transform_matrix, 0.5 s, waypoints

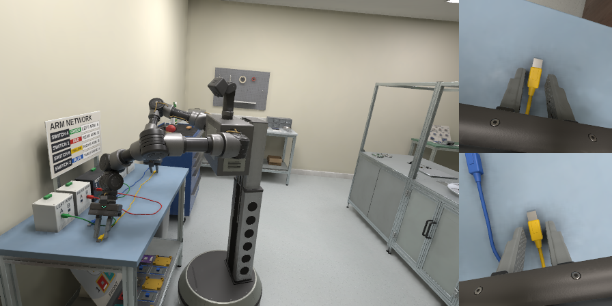R 431 -340 867, -11 -38 -92, -96 28 0, 27. L 633 364 867, 14 47 -87, 96 -27 0, 27. Base. Camera 441 1295 1476, -30 -92 -27, -95 29 9
right matrix: -0.254 -0.961 -0.109 0.431 -0.881 0.277 -0.385 -0.340 0.400 -0.001 -0.917 0.867; gripper: 0.027
left matrix: 0.235 0.962 0.138 0.633 0.837 -0.273 0.475 0.364 0.494 0.004 -0.869 0.867; gripper: 0.027
base: 0.000 0.000 0.000

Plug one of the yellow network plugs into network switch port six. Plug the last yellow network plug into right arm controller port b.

right matrix: -0.254 -0.961 -0.109 0.431 -0.881 0.277 -0.385 -0.340 0.400 -0.002 -0.916 0.868; gripper: 0.000
left matrix: 0.235 0.962 0.138 0.633 0.837 -0.273 0.474 0.365 0.494 0.004 -0.870 0.867; gripper: 0.000
